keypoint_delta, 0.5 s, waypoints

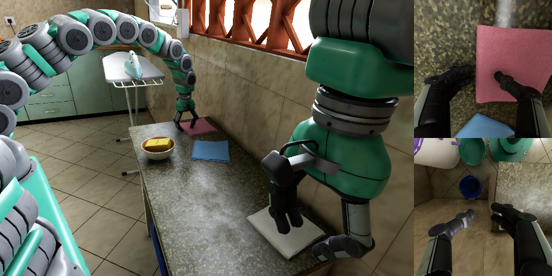R 128 228 188, 0 100 0, -48 0 88, 28, tips 0 -23 146, 12 22 147, -12 22 146. L -82 494 1016, 3 100 2, 88 -4 47, 40, tips 0 29 145, 12 -28 147, -12 -28 147. Camera 511, 2 48 88, 100 -4 0

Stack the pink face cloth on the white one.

R500500500t500500499i500500500m500500500 L506501504483501490519500510t500487496i500510498m500510498
